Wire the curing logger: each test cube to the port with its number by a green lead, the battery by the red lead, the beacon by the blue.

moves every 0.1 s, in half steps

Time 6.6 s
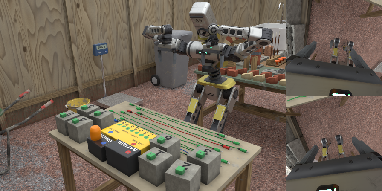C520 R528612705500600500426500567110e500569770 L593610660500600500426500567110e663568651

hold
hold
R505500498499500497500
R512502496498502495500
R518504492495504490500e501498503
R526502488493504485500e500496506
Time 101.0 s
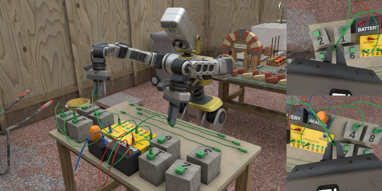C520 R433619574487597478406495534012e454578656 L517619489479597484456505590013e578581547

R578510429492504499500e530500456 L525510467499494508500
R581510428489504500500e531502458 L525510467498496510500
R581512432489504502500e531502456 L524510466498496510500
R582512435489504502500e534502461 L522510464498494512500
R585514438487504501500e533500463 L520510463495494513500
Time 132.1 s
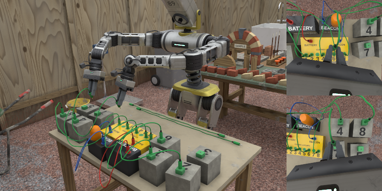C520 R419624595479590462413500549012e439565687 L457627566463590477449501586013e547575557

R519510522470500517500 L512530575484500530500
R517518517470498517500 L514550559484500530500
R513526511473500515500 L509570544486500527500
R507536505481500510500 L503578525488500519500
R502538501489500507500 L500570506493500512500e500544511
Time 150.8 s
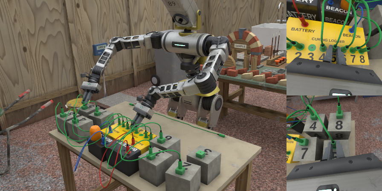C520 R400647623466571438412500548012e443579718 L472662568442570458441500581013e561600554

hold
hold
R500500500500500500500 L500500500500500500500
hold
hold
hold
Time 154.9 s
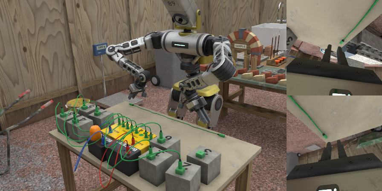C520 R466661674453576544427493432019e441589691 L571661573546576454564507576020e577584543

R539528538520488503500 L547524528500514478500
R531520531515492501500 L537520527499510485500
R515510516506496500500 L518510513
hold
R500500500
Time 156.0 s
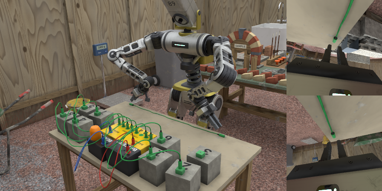C520 R466670687449571549431500428019e442594694 L585670571551571451569500572020e581590544

R481538516 L518540481e549530501
R493534506 L507536492e528532506
R500526500 L501526498500500500500e511522506
R500518500 L500516500
R500508500 L500508500
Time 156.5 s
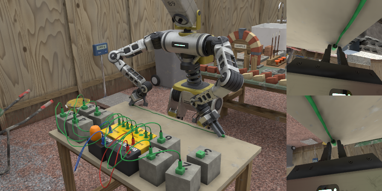C520 R463678689449570549431500428019e443597695 L588678569551571451569500572020e588596545

hold
R503502499501500498480 L500504500500500500480
hold
hold
hold
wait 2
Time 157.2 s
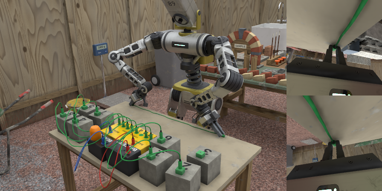C520 R463678689449570549431500428012e443597695 L588678569551570451569500572013e588597545

R496474488498500499500 L488476493501498503500
R486446474496502499500e487460506 L473448486
R473430458494508500500e484446509 L461430474500494504500
R464428448492512499500e487444512 L448426463501490509500
R455428443490514498500 L442428455502488511500
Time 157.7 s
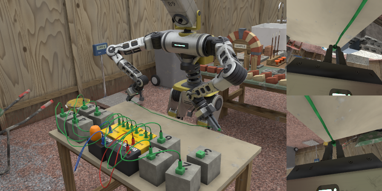C520 R458665681452573548427498432012e440587697 L580665563550573454566502575013e591586542

R451432439487514499500 L439434451501486513500
R448438435485516501500 L437438446501484515500
R446440435483518500500 L436440444501484515500
R448440435484520498500 L437440446503482516500
R449438436482520497500 L436438448502480518500
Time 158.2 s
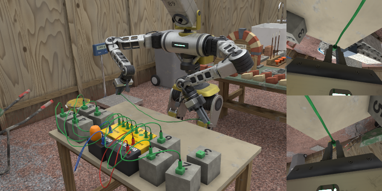C520 R445648665460580545418491444012e439575700 L564649550546580462555508583013e596572541

R451434439479522499500e500464500 L438434449500478522500e504460501
R451432443477526500500e501466498 L444432451502476522500
R453434448477526500500e501470496 L447432452502476524500
R457436450477526498500 L450436456502476524500
R459440450475528497500 L452440458502474524500
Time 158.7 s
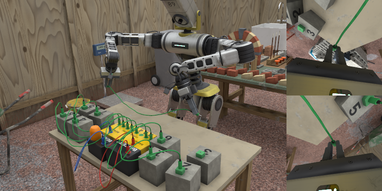C520 R431628647472590534406483470012e439567699 L547629535534590474530516594013e598564541

R459446450475528497500 L452446458502474522500
R456454447475526499500 L448454457502474522500
R453462444477526500500 L445464453502476524500e480486501
R452472441477528498500 L443472448502476524500e474488501
R451478439475528497500 L439478447502474524500
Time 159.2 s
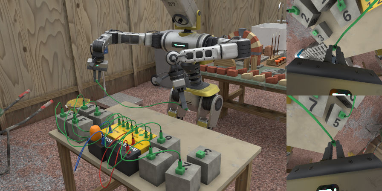C520 R419616632482597519402482500012e439563693 L532617522519597483502517598013e593560542

R445486436475526499500 L438486444502474524500
R446492433477526500500 L438492442502476524500
R459500421477526500500 L444498438502476524500
R478504411475526499500 L452504435502476524500
R504506403477524500500e510502433 L468508437502478522500
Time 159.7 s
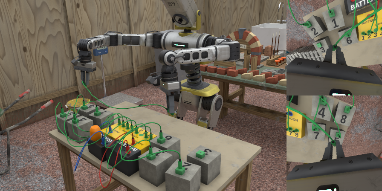C520 R407615612487599500405487529012e440565679 L517615506500599488475512596013e582563542

R529508400481522499500 L485510443501480520500
R547510404485518501500 L502510449501484515500
R559512411487514499500 L512512457499488513500
R566512416490510498500 L520512465500490511500
R571510420492508499500e524502449 L525510467501490509500e518500498
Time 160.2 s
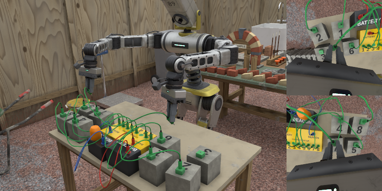C520 R420617586487599489411493545012e446567662 L517618493488599488460506591013e582566542

R573510425492508499500e525500450 L528512470500492506500e517500496
R576512428492508499500e528502449 L530510473500494506500
R578514429493506502500 L531512475500494506500
R579514432493506502500 L533512476499494508500
R582512435489506500500 L534512477498494510500
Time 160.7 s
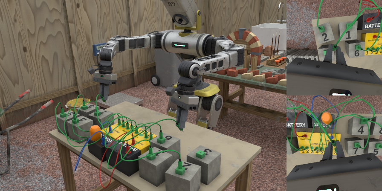C520 R442621566486598483414496551012e454568647 L525621485482598487453503588013e589568541

R584514438489506502500 L536512479498494510500
R587516441485504505500 L537510486495496513500
R589518450482504508500e524500475 L538510489494496517500
R591518468479504511500e511498487 L543508499490496522500e586510511
R587518486475504516500 L543508510486498527500
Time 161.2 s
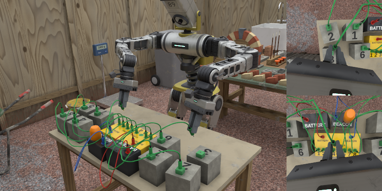C520 R466625552479593469417499556012e461570639 L536624482469593481449501586013e606571542

R578524504471502519500 L542506520484498530500
R568532517470500518500 L536508524484500532500
R552550520472500517500 L526516521482500530500
R537568514475500516500 L520528516484500526500
R521576506481500512500e512548492 L510536508488500519500
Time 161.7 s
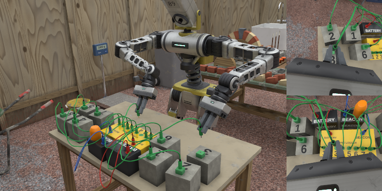C520 R483637555464576447417500556012e461576640 L545628487445577466448501585013e630575551

R506574500488500508500e514546492 L502540501493500512500
R499562497494500504500e510538497 L498542499497500507500
R498548499496500500500e507528498 L498538499499502504500
R500526500 L500522500
R500508500
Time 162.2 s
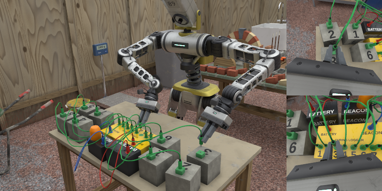C520 R484652555461571442417501556012e463585639 L545638487440572464449500586013e631577551

hold
hold
R501514503501500503500 L499512502
R503528503 L499524502499498502500
R503528503 L499526502
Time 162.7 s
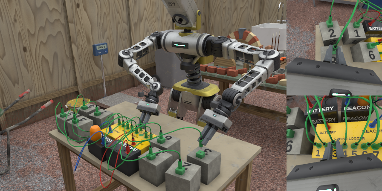C520 R484655555460571442417499556012e464587638 L545640488440571464448500586013e631577551

R502522501 L499522502
R500516500 L500516500
R498510499 L500512500
R498508499 L498508499
R498508499 L498508499
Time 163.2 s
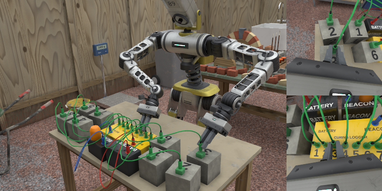C520 R484659555460571442417500556012e465589638 L545644488440571463448500585013e629579551

R497512501 L500510500
R499514502 L500512500
R499514502 L500512500501500498500
hold
hold
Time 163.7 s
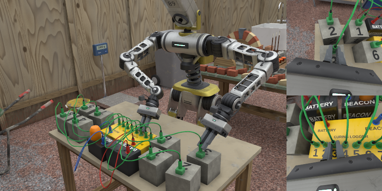C520 R484660555460570441417500556012e466591638 L545645488440571463448500585013e629579551

R499518502 L502518501
R499530504505500498500 L502530501501500496500
R499536504e508512497 L502536501
R500540504e511512493 L504542501505502493500
R500538504508502497500 L504540501
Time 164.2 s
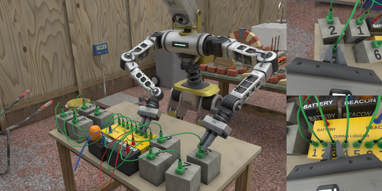C520 R484662555459569440417500556013e467591638 L545647488439570462448501586013e628580550

R500534504 L504534501
R499522504508500497500 L502520501505500493500
R499508502 L502508501504500495500
R499506502505500498500 L502506501
L502504501
hold
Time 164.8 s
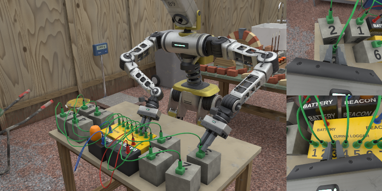C520 R484662555460570441417500556012e466591638 L545647488440571463448500586013e629580550

hold
R500500500500500500500
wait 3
R500500500500500500510 L502504501501500498510
R500500500500500500507 L502504501501500498507
hold
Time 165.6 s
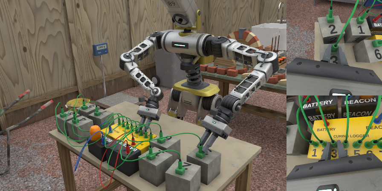C520 R484662555460570441417500556019e466591638 L545648488440571463448500585020e629580550

hold
R505492508503500499496 L505490504500500500496
R518470526 L524468516
R528448545503502499507 L543448527500500500506
R531434559e474460514 L552436537
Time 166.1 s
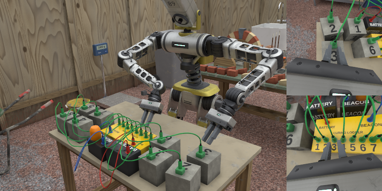C520 R488654562460572443417500556022e463588640 L551639492440571463448501585022e635577554

R528432566500500500513e472458517 L551438547500500500516
R520438578e466460528 L545452566
R510446587500500500512 L542466582500500500512
R506452592 L540478588
R503458589500500500510 L535484584502502501509
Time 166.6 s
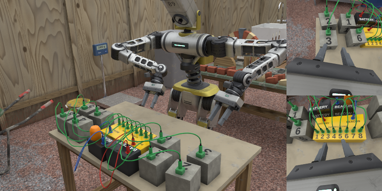C520 R492638585461571442417500556055e454578648 L564629512441571463448501585054e652570570

R502464580e480478531 L527488575
R501470566502502501505 L523492562500500500506
R500478551 L518496549
R499486536 L511498534e517500530
R499494519 L505500515e508500514
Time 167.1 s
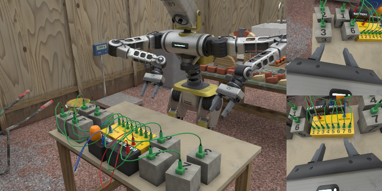C520 R493631600460572443417500556060e449574655 L569627526440571463448501585060e660566583

Le503498503
hold
L500500500
hold
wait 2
R503502499
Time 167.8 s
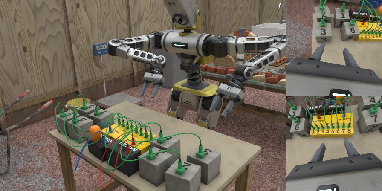C520 R492631600460572443417499556060e449573655 L569627526440571463448501585060e660566583

hold
R500500500
hold
hold
hold
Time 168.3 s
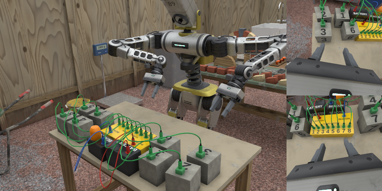C520 R493632600460572443417499556060e449574655 L569627526440571463448501585060e660566583

hold
hold
hold
hold
hold
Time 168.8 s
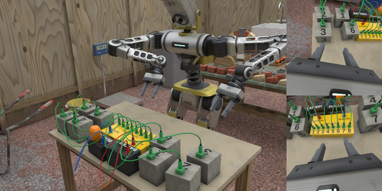C520 R493632600460572443417499556060e449574655 L569627526440571463448501585060e660566583

done
